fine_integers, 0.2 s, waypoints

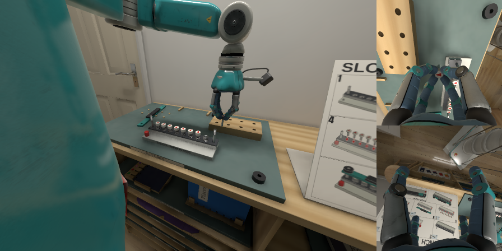R 384 -168 318, 0 0 -100, 0 100 0, 126, tips 0 -73 123, 72 0 123, 0 72 123, -72 0 123. L 416 300 118, 1 0 -100, -21 -98 0, 11, tips 0 12 123, 13 0 122, 0 -12 123, -12 0 122. Base. Head 55 28. Camera 129 75 268, 51 72 -47, 82 -57 0
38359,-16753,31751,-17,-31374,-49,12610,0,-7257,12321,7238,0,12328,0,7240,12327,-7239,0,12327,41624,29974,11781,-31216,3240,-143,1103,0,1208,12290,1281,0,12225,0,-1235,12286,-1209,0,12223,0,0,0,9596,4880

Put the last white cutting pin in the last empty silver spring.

38338,-16754,31737,-14,-31380,-46,12610,0,-7253,12323,7235,0,12329,0,7235,12329,-7235,0,12329,37262,30377,11571,-31122,3932,-137,0,0,627,12021,471,0,11841,0,-245,11844,-418,0,11846,-2,7,2,9576,4877
